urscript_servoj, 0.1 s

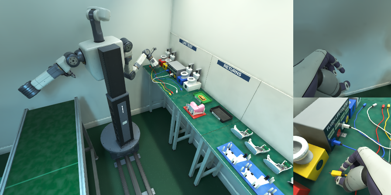R joints 9 5 70 111 -44 -98 119, 132 -665 54, 10 -61 -79, -96 14 -24, 2, tips 16 34 125, 16 57 126, 7 45 63, -10 43 56, -22 42 51. L joints -9 69 -12 131 67 -39 40, 400 202 125, -10 -57 -82, -98 17 0, 12, tips 15 -28 124, 15 -65 125, 6 -44 74, -10 -40 66, -22 -39 59. Torso joints 724. Base. Camera -1088 403 894, 63 -46 -63, -60 -80 -2
servoj([0.1589, 0.0796, 1.2192, 1.9327, -0.7750, -1.7186, 2.0787]) # right
rq_move(250) # right
set_thumb([0.016, 0.034, 0.125]) # right
set_index([0.016, 0.057, 0.126]) # right
set_middle([0.007, 0.045, 0.063]) # right
set_ring([-0.010, 0.043, 0.056]) # right
set_little([-0.022, 0.042, 0.051]) # right
servoj([-0.1658, 1.2086, -0.2069, 2.2807, 1.1735, -0.6822, 0.7059]) # left
rq_move(224) # left
set_thumb([0.015, -0.028, 0.124]) # left
set_index([0.015, -0.065, 0.125]) # left
set_middle([0.006, -0.044, 0.074]) # left
set_ring([-0.010, -0.040, 0.066]) # left
set_little([-0.022, -0.039, 0.059]) # left
set_torso([0.724])
set_base([0.000, 0.000, 0.0000])

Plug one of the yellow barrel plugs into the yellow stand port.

servoj([0.1970, 0.1128, 1.2540, 1.8623, -0.8028, -1.7345, 2.1442]) # right
rq_move(255) # right
set_thumb([0.018, 0.047, 0.120]) # right
set_index([0.018, 0.042, 0.121]) # right
set_middle([0.007, 0.044, 0.063]) # right
set_ring([-0.011, 0.043, 0.056]) # right
set_little([-0.021, 0.042, 0.051]) # right
servoj([-0.1679, 1.2108, -0.2046, 2.2821, 1.1745, -0.6813, 0.7065]) # left
set_index([0.014, -0.066, 0.125]) # left
set_middle([0.006, -0.044, 0.075]) # left
set_ring([-0.010, -0.041, 0.067]) # left
set_little([-0.021, -0.039, 0.060]) # left
set_base([0.000, 0.000, -0.0001])
